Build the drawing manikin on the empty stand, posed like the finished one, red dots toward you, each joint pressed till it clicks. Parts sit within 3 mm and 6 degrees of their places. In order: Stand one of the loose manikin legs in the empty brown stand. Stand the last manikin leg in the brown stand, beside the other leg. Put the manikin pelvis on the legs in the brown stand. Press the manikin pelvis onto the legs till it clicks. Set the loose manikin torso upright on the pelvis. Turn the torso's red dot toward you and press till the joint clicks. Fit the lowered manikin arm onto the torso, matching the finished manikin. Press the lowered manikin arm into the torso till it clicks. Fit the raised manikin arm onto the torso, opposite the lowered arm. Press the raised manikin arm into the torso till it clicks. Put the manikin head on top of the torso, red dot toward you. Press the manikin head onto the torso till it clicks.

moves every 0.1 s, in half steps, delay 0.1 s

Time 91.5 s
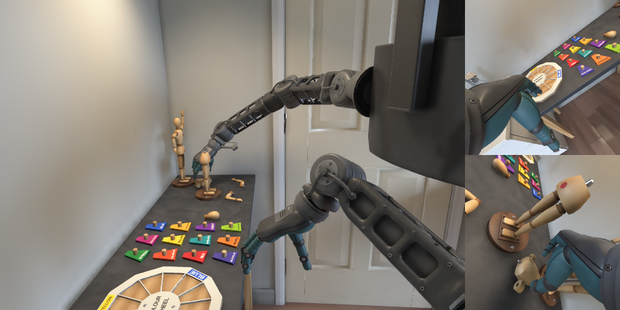C517 R457615570470592525432498426039t515510624i515584625m506543574r490540566e554530541 L518599382500600503599500484096t515512623i521394624m504394625r487393622e582576297

R494532517
R492528512
R491526510
R491526505
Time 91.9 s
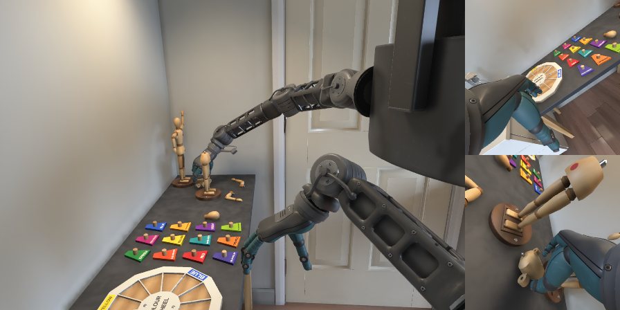C517 R456622573470592525432498426039t515510624i515584625m506543574r490540566e551540538 L518599382500600503599500484096t515512623i521394624m504394625r487393622e582576297

R495516504
R498506501
hold
hold
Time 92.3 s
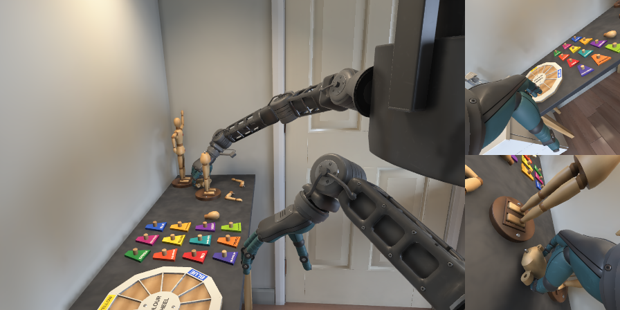C517 R455624574470592525432498426039t515510624i515584625m506543574r490540566e550542537 L518599382500600503599500484096t515512623i521394624m504394625r487393622e582576297

Rt500505500i500495500
hold
Rt500505500i500495500
Rt500504500i500495500
